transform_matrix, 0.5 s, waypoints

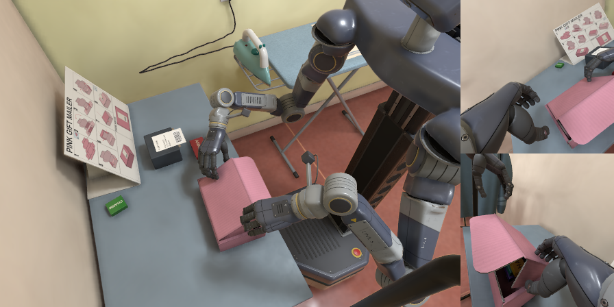R 478 -129 113, 2 51 -86, 76 55 35, 56, tips 15 12 124, 21 83 125, 4 83 125, -13 82 122, -28 85 109. L 455 108 218, 12 -25 -96, -96 20 -18, 54, tips 15 -13 124, 21 -81 125, 4 -82 125, -13 -82 122, -28 -84 109. Base. Camera 629 385 954, -20 -55 -81, -92 38 -3
right matrix: -0.649 0.761 0.023 0.478 0.660 0.547 0.514 -0.129 0.378 0.349 -0.857 0.113; gripper: 0.056; thumb: 0.015 0.012 0.124; index: 0.021 0.083 0.125; middle: 0.004 0.083 0.125; ring: -0.013 0.082 0.122; little: -0.028 0.085 0.109
left matrix: -0.240 -0.963 0.125 0.455 -0.947 0.204 -0.247 0.108 0.212 -0.178 -0.961 0.218; gripper: 0.054; thumb: 0.015 -0.013 0.124; index: 0.021 -0.081 0.125; middle: 0.004 -0.082 0.125; ring: -0.013 -0.082 0.122; little: -0.028 -0.084 0.109
base: 0.000 0.000 0.000

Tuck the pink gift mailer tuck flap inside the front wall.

right matrix: -0.648 0.762 0.021 0.478 0.661 0.548 0.513 -0.130 0.379 0.346 -0.858 0.112; gripper: 0.054; thumb: 0.015 0.011 0.125; index: 0.021 0.079 0.125; middle: 0.004 0.081 0.125; ring: -0.013 0.083 0.122
left matrix: -0.138 -0.987 0.081 0.441 -0.985 0.129 -0.115 0.034 0.103 -0.096 -0.990 0.205; thumb: 0.015 -0.012 0.124
